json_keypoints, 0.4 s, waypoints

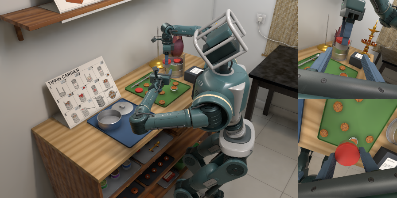R 388 -329 251, 0 0 -100, 24 -97 0, 53. L 370 -204 249, 2 -100 1, -100 -2 1, 68. Base. Camera -2 1194 1050, 26 -78 -57, -95 -30 -3
{"right": {"points": [388.1, -328.6, 371.1, 379.6, -293.8, 250.9, 396.7, -364.6, 251.2]}, "left": {"points": [367.2, -83.6, 247.9, 326.1, -204.6, 249.3, 413.9, -202.6, 248.6]}, "base": [0.0, 0.0, 0.000]}

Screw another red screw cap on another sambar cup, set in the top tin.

{"right": {"points": [370.2, -302.6, 399.4, 351.0, -276.7, 279.6, 388.5, -327.4, 279.3]}, "left": {"points": [365.8, -163.6, 248.1, 325.0, -284.7, 249.3, 412.8, -282.4, 248.6]}}
